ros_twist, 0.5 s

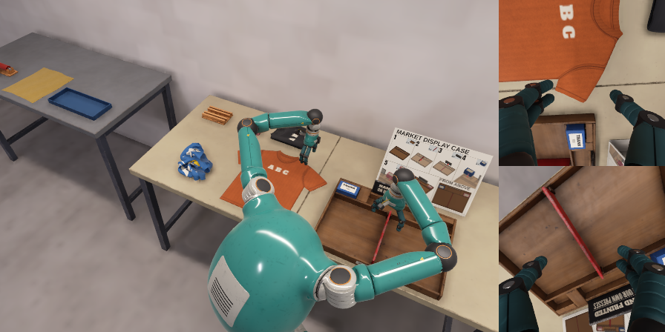R 504 -79 970, 0 -1 -100, 0 100 -1, 105, tips 0 -62 146, 12 60 147, -12 61 146. L 490 396 947, 0 0 -100, 93 38 0, 84, tips 0 51 146, 12 -50 147, -12 -50 147. Base. Camera -440 -544 2176, 37 60 -71, 84 -54 -1

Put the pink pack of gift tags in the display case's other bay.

right_twist: {linear: {x: 0.000, y: 0.000, z: 0.000}, angular: {x: 0.00, y: 0.00, z: 0.00}}
right_gripper: {position: 0.105}
right_thumb: {thumb_x: 0.000, thumb_y: 0.000, thumb_z: 0.000}
right_index: {index_x: 0.000, index_y: 0.000, index_z: 0.000}
right_middle: {middle_x: 0.000, middle_y: 0.000, middle_z: 0.000}
left_twist: {linear: {x: 0.000, y: 0.000, z: 0.000}, angular: {x: 0.00, y: 0.00, z: 0.00}}
left_gripper: {position: 0.084}
left_thumb: {thumb_x: 0.000, thumb_y: 0.000, thumb_z: 0.000}
left_index: {index_x: 0.000, index_y: 0.000, index_z: 0.000}
left_middle: {middle_x: 0.000, middle_y: 0.000, middle_z: 0.000}
cmd_vel: {linear: {x: -0.074, y: 0.174}, angular: {z: -0.071}}
